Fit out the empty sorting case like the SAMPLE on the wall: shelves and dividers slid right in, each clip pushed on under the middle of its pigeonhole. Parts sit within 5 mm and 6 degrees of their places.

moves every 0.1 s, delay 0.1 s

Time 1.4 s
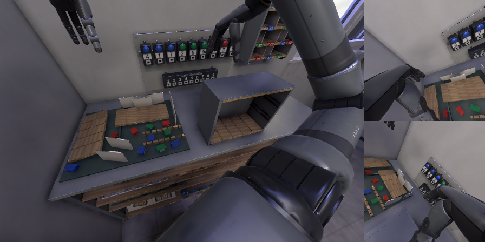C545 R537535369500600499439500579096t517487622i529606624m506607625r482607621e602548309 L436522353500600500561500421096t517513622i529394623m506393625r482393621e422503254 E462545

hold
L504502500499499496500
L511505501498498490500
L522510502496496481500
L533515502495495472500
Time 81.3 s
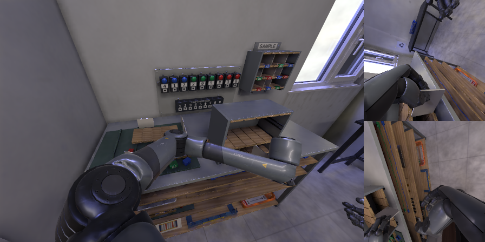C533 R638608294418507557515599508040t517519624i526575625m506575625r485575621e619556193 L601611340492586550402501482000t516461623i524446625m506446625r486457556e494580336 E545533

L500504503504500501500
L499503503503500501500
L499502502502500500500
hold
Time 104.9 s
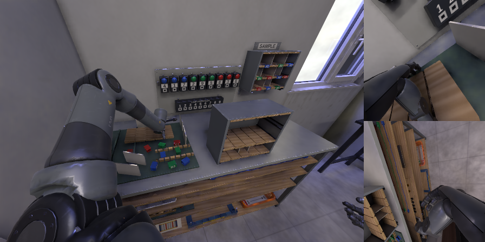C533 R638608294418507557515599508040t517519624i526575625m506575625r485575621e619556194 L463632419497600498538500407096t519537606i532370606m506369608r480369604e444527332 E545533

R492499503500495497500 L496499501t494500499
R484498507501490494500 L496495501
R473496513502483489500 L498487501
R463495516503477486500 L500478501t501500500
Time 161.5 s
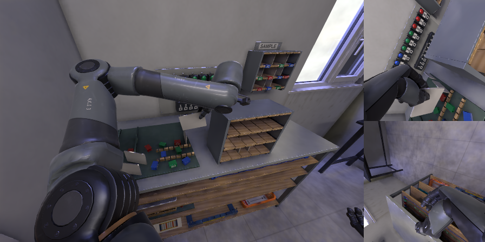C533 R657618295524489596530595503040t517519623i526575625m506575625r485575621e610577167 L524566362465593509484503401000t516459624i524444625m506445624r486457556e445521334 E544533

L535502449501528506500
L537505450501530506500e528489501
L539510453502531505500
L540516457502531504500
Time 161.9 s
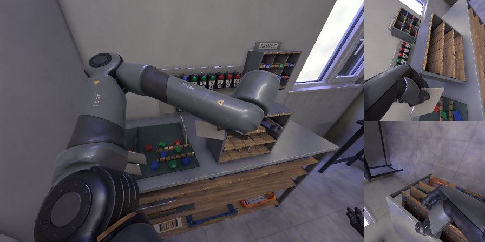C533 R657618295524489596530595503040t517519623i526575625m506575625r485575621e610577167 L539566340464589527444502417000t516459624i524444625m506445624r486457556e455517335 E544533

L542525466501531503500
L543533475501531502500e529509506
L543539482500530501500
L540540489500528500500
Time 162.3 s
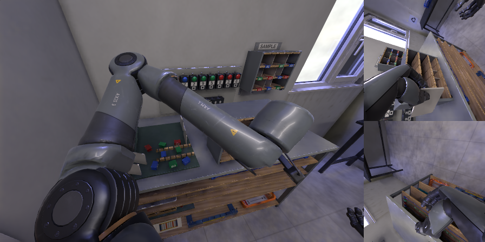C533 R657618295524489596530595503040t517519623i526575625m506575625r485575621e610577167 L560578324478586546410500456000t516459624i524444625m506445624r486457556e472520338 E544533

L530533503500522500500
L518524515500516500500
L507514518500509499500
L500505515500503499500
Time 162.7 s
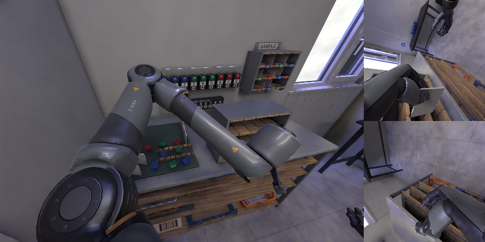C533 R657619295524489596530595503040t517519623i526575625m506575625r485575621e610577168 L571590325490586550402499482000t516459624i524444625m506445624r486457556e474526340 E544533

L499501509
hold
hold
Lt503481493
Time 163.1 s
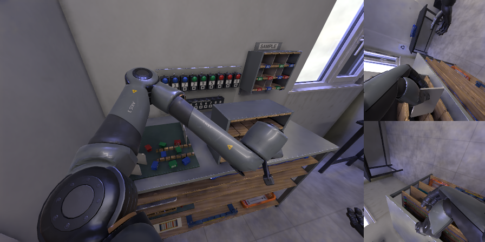C533 R657618295524489596530595503040t517519623i526575625m506575625r485575621e610577167 L572592329492586551401500485000t516459624i524444625m506445624r486457556e472527341 E544533

hold
L500500502
L501500504499501500500
L501500505
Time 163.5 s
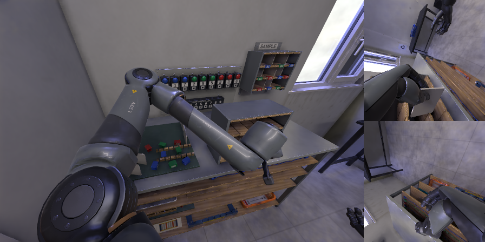C533 R657618295524489596530595503040t517519623i526575625m506575625r485575621e610577167 L572592330492586550401500485000t516459624i524444625m506445624r486457556e471527341 E544533

L500500505499501500500
L499500505
L499499505
L499499505
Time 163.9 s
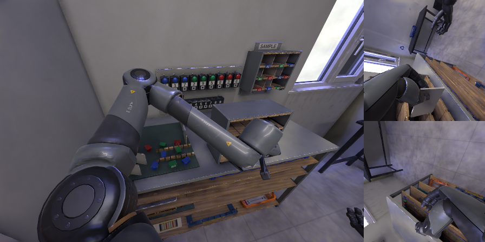C533 R657618295524489596530595503040t517519623i526575625m506575625r485575621e610577167 L572592332493587549401500487000t516459624i524444625m506445624r486457556e469528341 E544533

L499500505
L499499504
L499497503
L499497502
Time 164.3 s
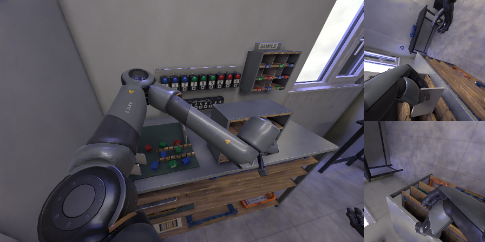C533 R657618295524489596530595503040t517519623i526575625m506575625r485575621e610577167 L572591334493587549401499487000t516459624i524444625m506445624r486457556e468528341 E544533

L499500502501500500500
L500502503502500501500
L500503503503500501500e503498499
L499504503504500501500
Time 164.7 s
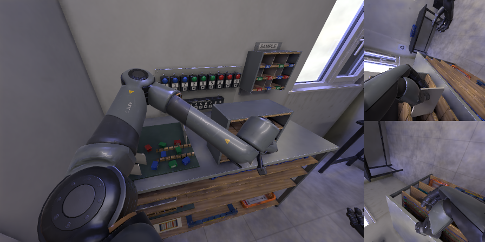C533 R657618295524489596530595503040t517519623i526575625m506575625r485575621e610577167 L571591335492586551401499486000t516459624i524444625m506445624r486457556e468528341 E544533

L499504503503500500500
L499502502502500500500
hold
hold
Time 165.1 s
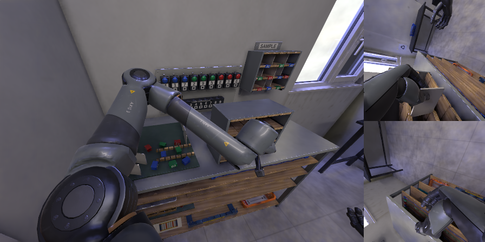C533 R657618295524489596530595503040t517519623i526575625m506575625r485575621e610577167 L571592336492584554401499486000t516459624i524444625m506445624r486457556e469528341 E544533

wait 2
L499500504
L498500510
L496500518
L494501524501500500500
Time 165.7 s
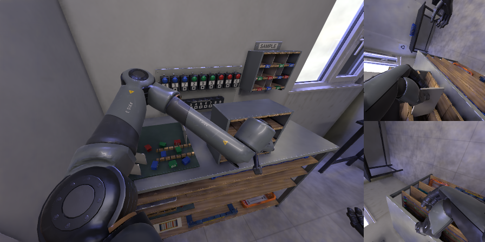C533 R657618295524489596530595503040t517519623i526575625m506575625r485575621e610577167 L570593339492584554401499487000t516459624i524444625m506445624r486457556e468528341 E544533

L493501526
L494500526
L495500520501500500500
L497501513t503486495i499509497m500507497
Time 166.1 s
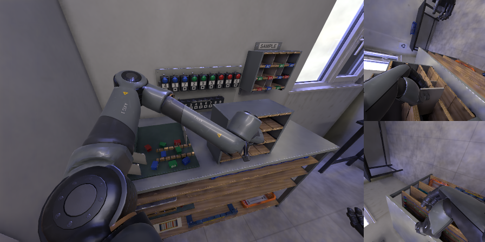C533 R657618295524489596530595503040t517519623i526575625m506575625r485575621e611577167 L568593351492583555401499487000t516459624i524444625m506445624r486457556e461530341 E544533

L499500506t501495499i500503499m500502499
Lt500501500i500499500m500499500
Lt500501500i500499500m500499500
Lt500501500i500498500m500498500
Lt500502500i500498500m500498500
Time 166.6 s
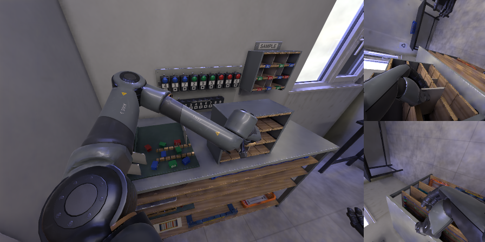C533 R657618295524489596530595503040t517519623i526575625m506575625r485575621e610577167 L567593353492583556401499486002t516461624i524442625m506443625r486457556e461530341 E544533

Lt500507500i501494500m500494500r500501502
Lt500507499i500495500m500495500r500501505
Li500498500m500498500r500501505
Lt500502500i500501500r500501505
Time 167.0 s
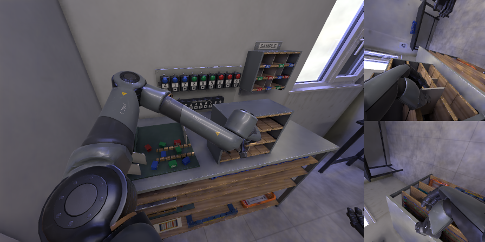C533 R657618295524489596530595503040t517519623i526575625m506575625r485575621e610577167 L567593353492583556401499486013t516467624i525437625m506438625r487459560e461530341 E544533

L500500499r500501505
L501500494r500501505
L502500487e507495499
L504501478502500502500
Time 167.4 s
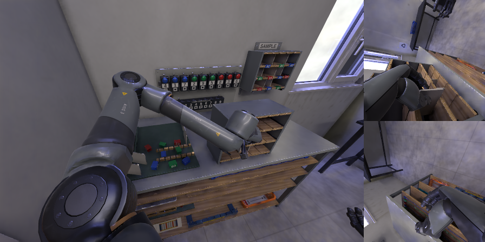C533 R657618295524489596530595503040t517519623i526575625m506575625r485575621e611577167 L568593351492583556401499486014t516468624i525438625m506439625r487460566e461530341 E544533

L505502472507500504500
L503505479517501508500
L500509489525502512500
L498511495529502514500e542500496
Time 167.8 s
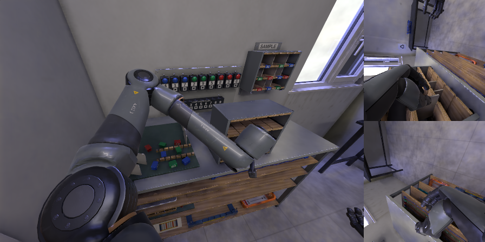C533 R657618295524489596530595503040t517519623i526575625m506575625r485575621e610577168 L569594342486570570401493487013t516468624i525438625m506439625r487460567e471529341 E544533

L497511497530503514500e544501492
L496511497530503514500e544504490
L495511499529502514500e541507489
L495507510520501509500e521504494
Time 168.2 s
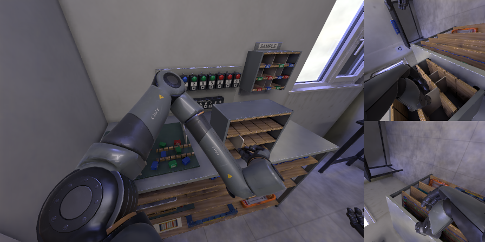C533 R657618295524489596530595503040t517519623i526575625m506575625r485575621e610577168 L567598342478529593404478484013t516468624i525438625m506439625r487460567e489530338 E544533

L494504522509501504500
L492501529503500502500
L491500531
L493500526
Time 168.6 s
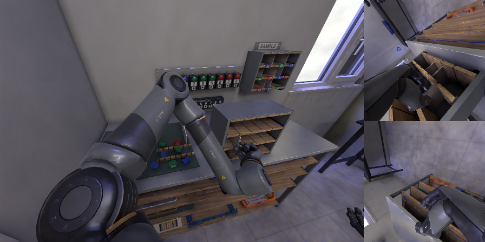C533 R657618295524489596531595503040t517519623i526575625m506575625r485575621e611577167 L564598353477514596405474481013t516468624i525438625m506439625r487460567e490530338 E544533

L496500520
L498500513
L498500507
L498500503
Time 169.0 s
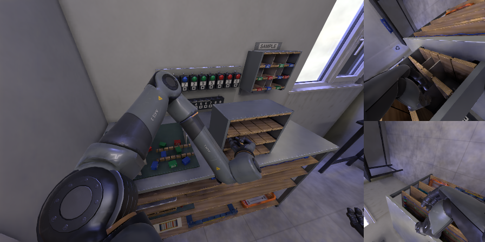C533 R657618295524489596530595503040t517519623i526575625m506575625r485575621e610577167 L563599359477514596405474482013t516468624i525438625m506439625r487460567e486530339 E544533

L499500502m500499500
hold
Lm500498501
L500500500
L501500494e505497498
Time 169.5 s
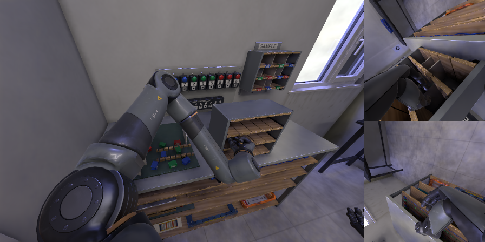C533 R657618295524489596530595503040t517519623i526575625m506575625r485575621e610577168 L563599360478514597405474482013t516468624i525438625m506439624r487460567e486530340 E544533

L503500485
L504501472499501500500
L501503464498504500500t501501500i500498500m500499500
L482513466494513500500t501503500i500497500m500497500
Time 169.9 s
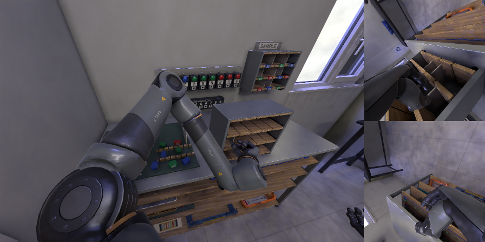C533 R657618295524489596530595503040t517519623i526575625m506575625r485575621e610577167 L564599349480515597405474485014t516468624i525438625m506437625r487460567e490530338 E544533

L463524472489521500500e444516516
L457536477488522501500e427536519
L460542484489518501500e432541510
L463538499488511501500e432527499
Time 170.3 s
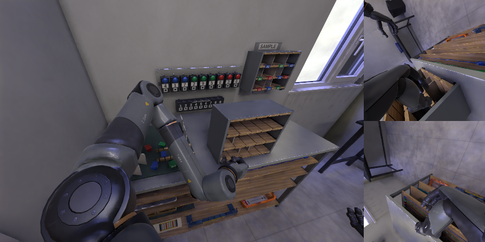C533 R657618295524489596531595503040t517519623i526575625m506575625r485575621e611577167 L551612339506529595405473514020t517471624i525435625m506435625r487460567e472538344 E544533

L464528514486504500500e430509489
L463512531484498498500
L462496544483493497500
L463488550483490497500
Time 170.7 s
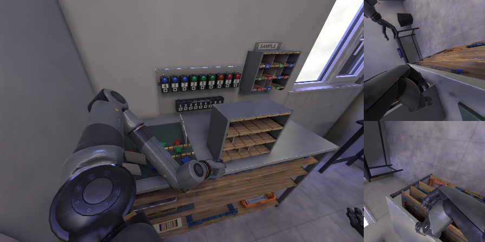C533 R657618295524489596530595503040t517519623i526575625m506575625r485575621e610577168 L535621347510549586405479523020t517471624i525435625m506435625r487460567e441543339 E544533

L467484551484489497500
L469482551484488497500
L470481550485488496500
L471481547486489496500
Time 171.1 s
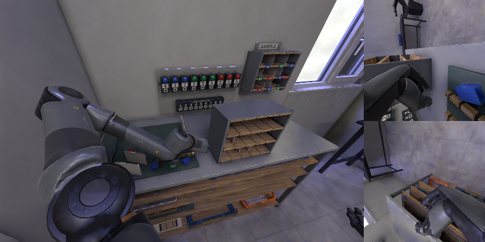C533 R657618295524489596530595504040t517519623i526575625m506575625r485575621e610577168 L518614372498571570401490508020t517471624i525435625m506435625r487460567e418535322 E544533

L473482546487489497500
L478486537489491498500
L485490525492494499500
L492494513496496500500
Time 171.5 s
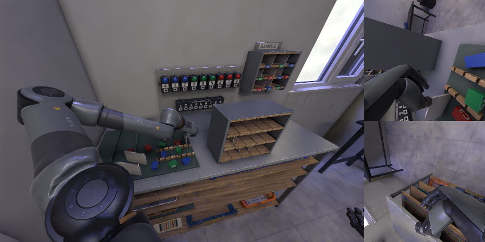C533 R657618295524489596530595503040t517519623i526575625m506575625r485575621e611577167 L509608386494581558400494498020t517471624i525435625m506435625r487460567e416534319 E544533

L497498504
hold
L500501499500500500500
hold
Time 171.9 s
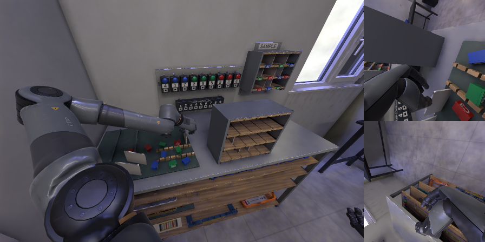C533 R657618295524489596530595503040t517519623i526575625m506575625r485575621e611577167 L508607388492582556400494496020t517471624i525435625m506435625r487460567e416534319 E544533

hold
L500503500
L500507499
L500512500
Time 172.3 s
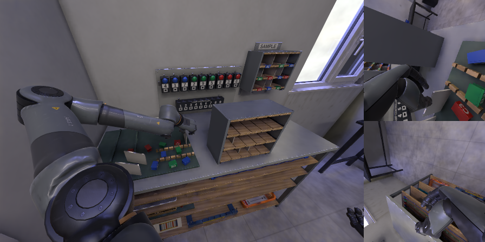C533 R657618295524489596530595503040t517519623i526575625m506575625r485575621e610577168 L508608388492582556400494496020t517471624i525435625m506435625r487460567e416534319 E544533

L499516502
L499517504
L499517506
L499513505
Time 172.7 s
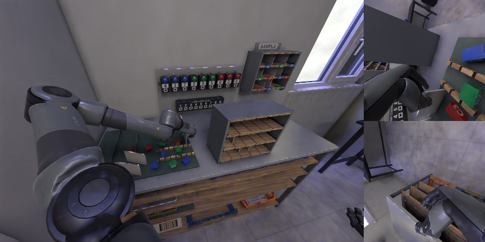C533 R657618295524489596530595503040t517519623i526575625m506575625r485575621e610577167 L508615389492582556400494496020t517471624i525435625m506435625r487460567e418534321 E544533

L500509503
L500504502
L500501500
hold
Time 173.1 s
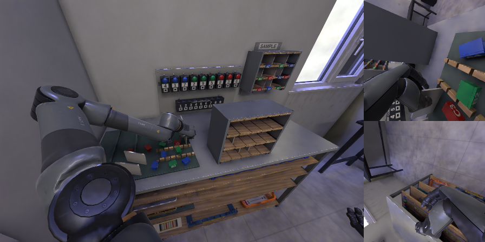C533 R657618295524489596530595503040t517519623i526575625m506575625r485575621e610577167 L508619391492582556400494496020t517471624i525435625m506435625r487460567e420535323 E544533

Lt500496500i500503500m500503500
L500500500t500493500i499506500m500506500
Lt500493500i499506500
Lt500493499i499507499m500506499
Lt500494499i499507499m500506499
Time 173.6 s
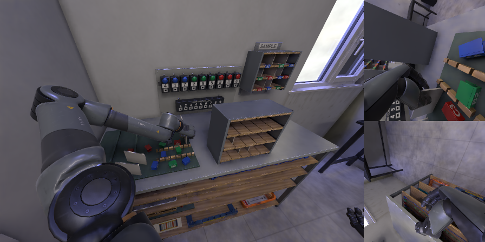C533 R657618295524489596530595503040t517519623i526575625m506575625r485575621e610577167 L508619391492582556400494496010t517466624i525440625m506440625r487460567e420535323 E544533

Lt500495500i499506500m500506500
Lt500501500i500499500m500505500
Lt500495498i500502499m500501499
Lt501487495i500505497m500504497r500500497
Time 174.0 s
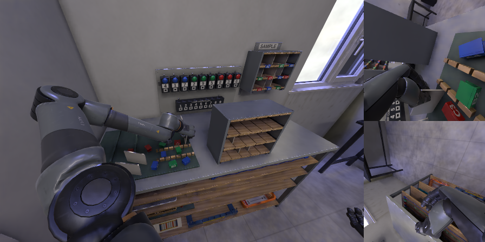C533 R657618295524489596530595503040t517519623i526575625m506575625r485575621e610577167 L508619391492582556400494496002t517463624i524445625m506445625r487460567e420535323 E544533

Lt502479492i499509496m500506496
Lt502481493i499509496m500507496r500500497
Li499510496m500508496r500500497
Lr500500497
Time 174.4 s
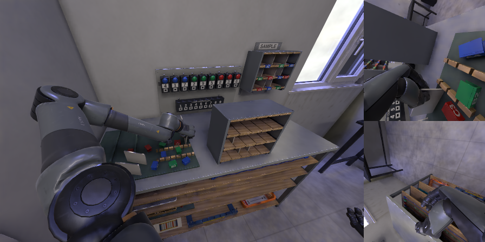C533 R657618295524489596530595503040t517519623i526575625m506575625r485575621e610577167 L508619391492582556400494496000t517460623i524445624m506445624r487460564e420535323 E544533

Lt503483493r500500497
Lr500500497
hold
L500494500500499500500r500499497
